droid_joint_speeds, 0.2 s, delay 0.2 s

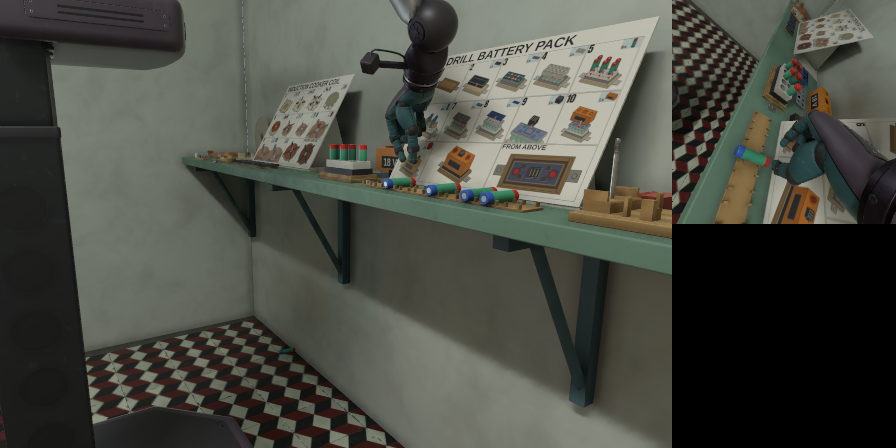R joints 27 65 -12 84 -118 -59 19, 515 -182 862, 18 -2 -98, 21 98 2, 13, tips 14 27 125, 15 67 126, 7 44 74, -10 40 66, -21 39 60. Torso joints 797. Base. Camera -60 -867 907, 51 84 -19, 85 -52 0

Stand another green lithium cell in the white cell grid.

[0.01, 0.01, 0.00, -0.02, -0.01, -0.03, -0.03, 0.86, 0.000, 0.000, 0.000, 0.000, 0.000, 0.000, 0.000, 0.000, 0.000, 0.000, 0.000, 0.000, 0.000, 0.000, 0.000, 0.000, 0.000, 0.000, 0.00]
